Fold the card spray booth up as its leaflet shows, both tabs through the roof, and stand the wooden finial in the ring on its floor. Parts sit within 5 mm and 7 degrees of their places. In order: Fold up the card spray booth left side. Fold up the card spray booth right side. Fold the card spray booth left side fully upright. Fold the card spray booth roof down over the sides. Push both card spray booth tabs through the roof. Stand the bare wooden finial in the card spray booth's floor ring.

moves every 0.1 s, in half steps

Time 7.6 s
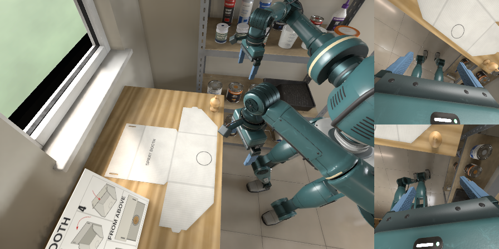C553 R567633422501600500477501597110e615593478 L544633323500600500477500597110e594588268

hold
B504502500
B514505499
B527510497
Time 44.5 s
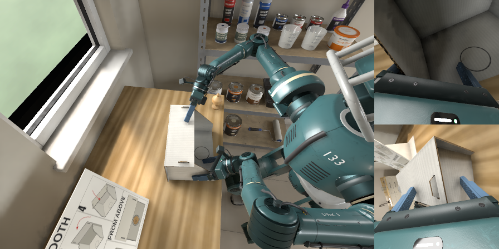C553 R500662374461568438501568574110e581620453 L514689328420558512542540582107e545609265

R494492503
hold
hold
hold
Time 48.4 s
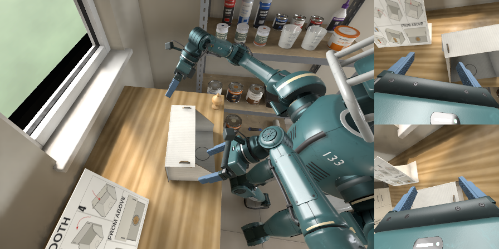C553 R486628383449579466504542591104e560626443 L516636308428570503530527592105e563582233

B475524463
B470529456
B469531454
R500500500 B471529456
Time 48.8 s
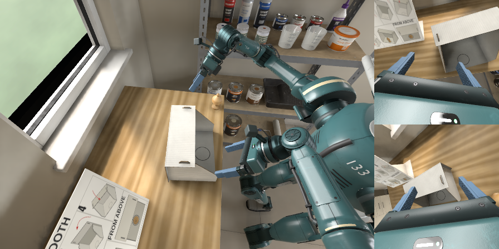C553 R507628389445579472515542590104e589626440 L529635311429569511540527588105e566582231

B475524463
B482517473
B491509486
hold
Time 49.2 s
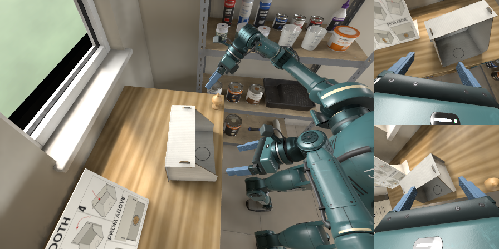C553 R523628392443579477522542588104e609626436 L538635313430569517547527584105e569582230

hold
hold
hold
hold
hold
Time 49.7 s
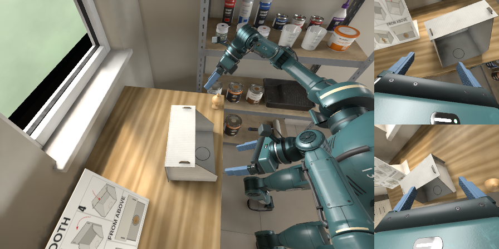C553 R522628392443579477522542588104e608626436 L537635313430569517547527584105e568582230

R512534520512506495485
R526568541521512491500
R536574553523512490500
R545566557523512490500
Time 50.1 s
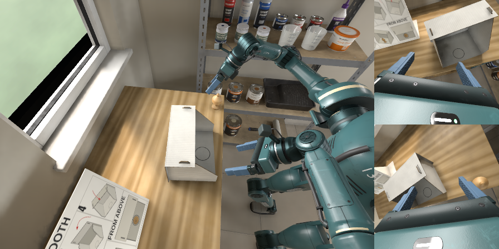C553 R527639400446584490530529591104e616626438 L537635313430569517547527584105e568582230

R550560560522512489500
R551558558522512489500
R551558558522512489500
R551558558521510491500
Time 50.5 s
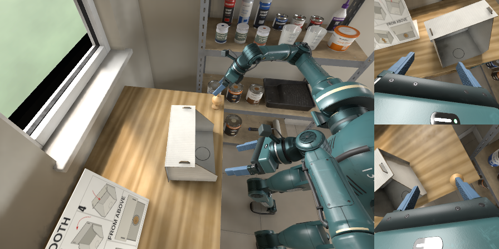C553 R537651411452588507539514591089e629622440 L537635313430569517547527584105e568582230

R547562556518508491500
R540562548513508493500
R524540528506504497500
R509512509
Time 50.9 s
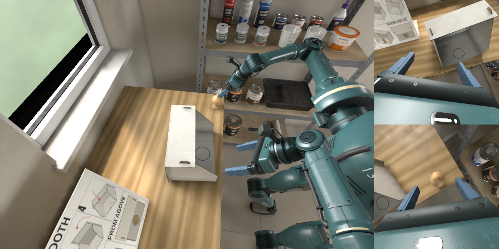C553 R546664422458588520545501589089e639618440 L537635313430569517547527584105e568582230

hold
hold
hold
hold
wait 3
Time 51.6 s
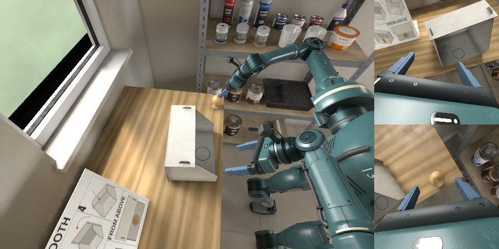C553 R546664422458588520544501590089e639618440 L537635313430569517547527584105e568582230

R490540502500500500490
R479580505
R475596509
R471588512
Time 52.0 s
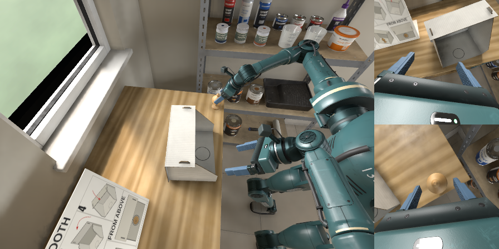C553 R542681424458589520544501590079e635620441 L537635313430569517547527584105e568582230

R477568510
R485544508502500501500
R493520505
R497506501
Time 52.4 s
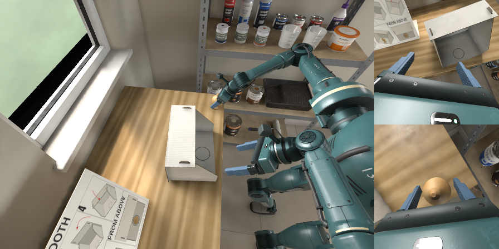C553 R539689425458588521544500590079e631624441 L537635313430569517547527584105e568582230

hold
R500500500500500500460
hold
hold
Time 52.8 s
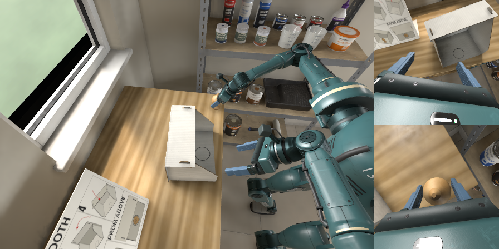C553 R539689425458588521544500590063e631625441 L537635313430569517547527584105e568582230

hold
hold
hold
R500492500
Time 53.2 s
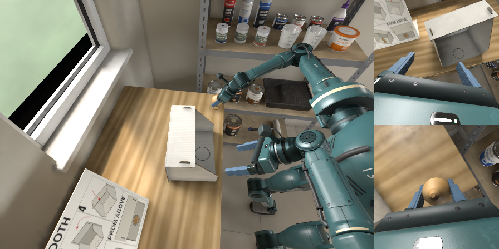C553 R539689425458588521544500590054e631624441 L537635313430569517547527584105e568582230

R500460500
R500432500
R500448500
hold
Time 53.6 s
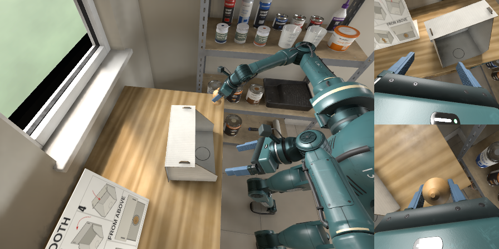C553 R539679425458588521544500590054e632623441 L537635313430569517547527584105e568582230

R500498500
R500500500
R501496494
R500474466500498500500
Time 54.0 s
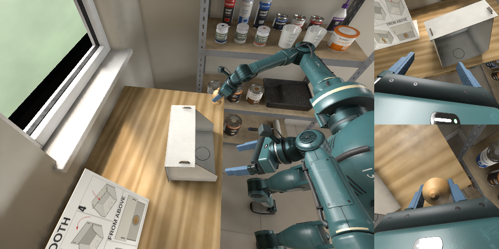C553 R539678424458588521544500590054e632623441 L537635313430569517547527584105e568582230

R499450436500494500500
R501442421500492500500
R500444419500492500500
R500446419498490499500
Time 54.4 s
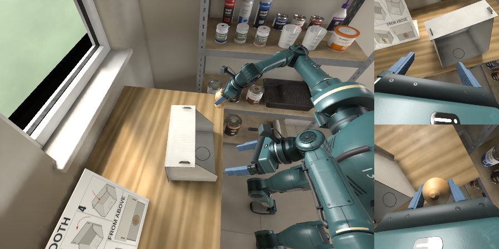C553 R539665407456588518539500592054e626626440 L537635313430569517547527584105e568582230

R499450416498488499500e442512490
R497456410500488500500e430514484
R495464410500486500500
R490480407500482500500
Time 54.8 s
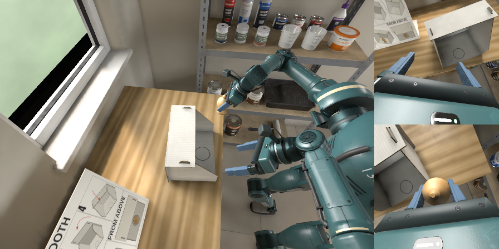C553 R538656388455588514529500596054e611629437 L537635313430569517547527584105e568582230

R485496404500480500500
R476522408500480500500
R467544420500480500500
R462556430500480500500
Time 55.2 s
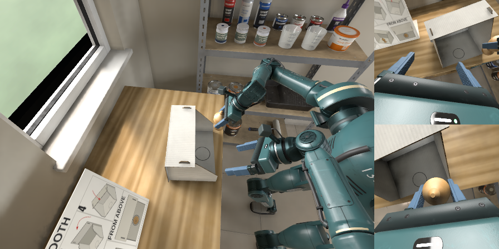C553 R533663368454588507514500599054e595635428 L537635313430569517547527584105e568582230

R457562439500482500500
R454566445498484499500
R451568447499486502500
R447566450499492502500
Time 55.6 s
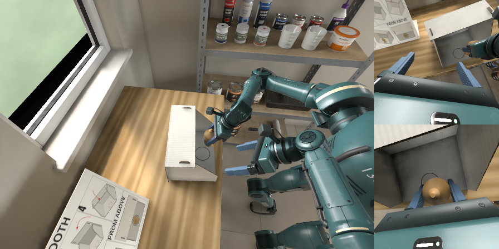C553 R524675357453588502504500600054e586643420 L537635313430569517547527584105e568582230

R450560453
R469536473
R490512493
hold
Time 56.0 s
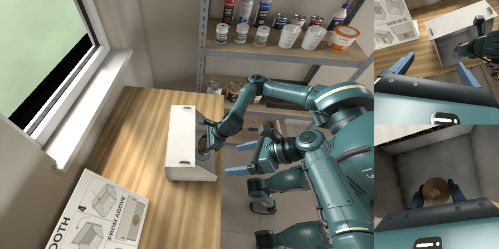C553 R517684351453588501503500600054e582647414 L537635313430569517547527584105e568582230

hold
hold
hold
R498512495
R496524491
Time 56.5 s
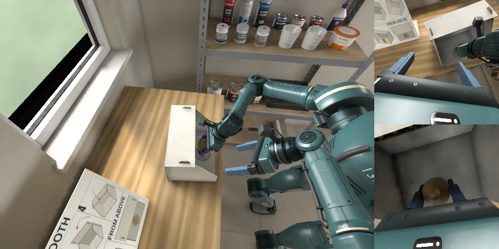C553 R517686350453588501503500600054e582647414 L537635313430569517547527584105e568582230

R497524494
R498516499
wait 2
R500504500
hold
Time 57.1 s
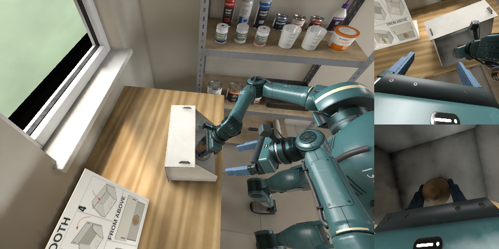C553 R516688350453588501503500600054e582649413 L537635313430569517547527584105e568582230

R500504500500498500531
hold
hold
hold
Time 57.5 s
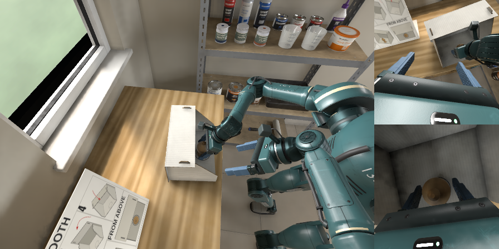C553 R516689350453588501502500600079e582649413 L537635313430569517547527584105e568583230

hold
hold
R504494500
R521462499
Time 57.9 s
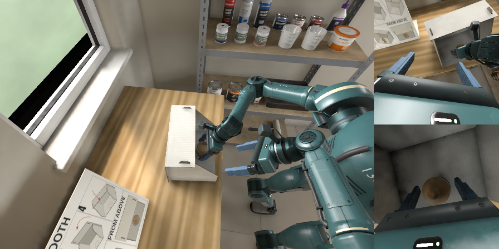C553 R517687350453588501502500600085e582649413 L537635313430569517547527584105e568582230

R536428501
R544414503
R545412505
R545412510
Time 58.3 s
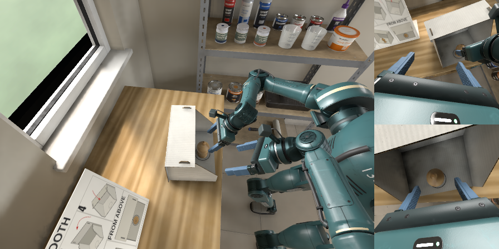C553 R527668351452588501502500600085e582642416 L537635313430569517547527584105e568582230

R544412516
R540412523
R536418526e510444519
R523450517e510458516
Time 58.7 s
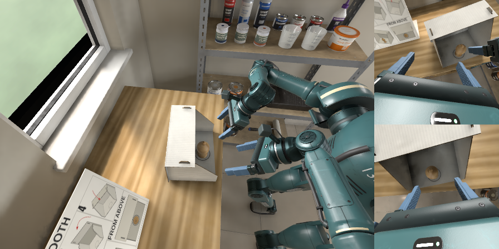C553 R534652355452588501502500600085e584632420 L537635313430569517547527584105e568582230

Re503484504
R500500500
hold
hold
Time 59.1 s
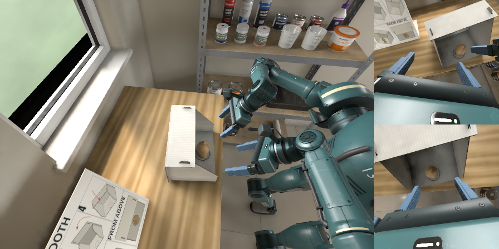C553 R535650356453588501502500600085e584630421 L537635313430569517547527584105e568582230

hold
hold
hold
hold
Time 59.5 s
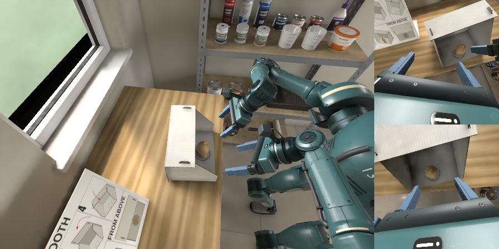C553 R535650356453588501502500600085e584630421 L537635313430569517547527584105e568582230

hold
hold
hold
hold
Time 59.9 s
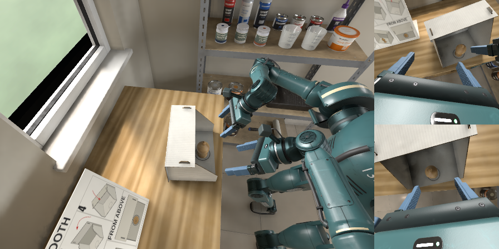C553 R535650356453588501502500600085e584630421 L537635313430569517547527584105e568582230

done
